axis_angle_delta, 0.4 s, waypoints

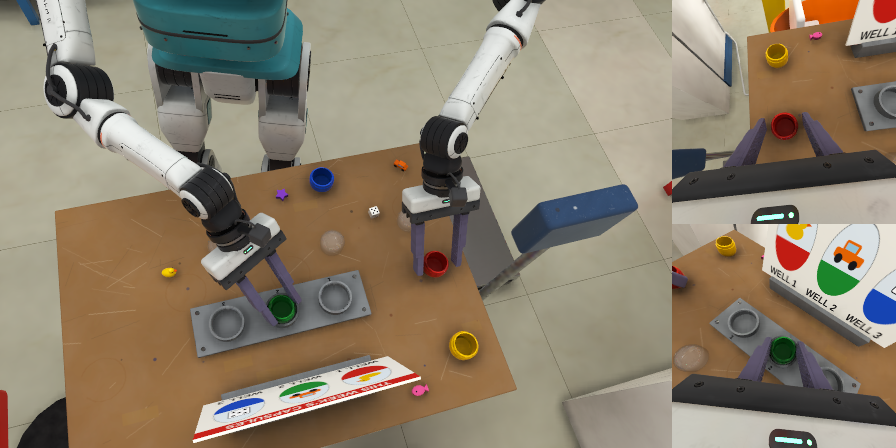R 597 184 41, 42 47 -78, 74 -67 0, 46. L 485 470 31, 52 17 -84, 32 -95 0, 67. Base. Camera 835 212 925, -42 6 -91, -5 99 9

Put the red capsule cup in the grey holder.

right position: 0.0 0.0 0.0; rotation: 0.56 0.30 -0.77 0.2; gripper: 6.7
left position: 0.0 0.0 0.1; rotation: 0.03 -0.03 -1.00 0.5; gripper: 4.4
base: 0.0 0.0 0.0
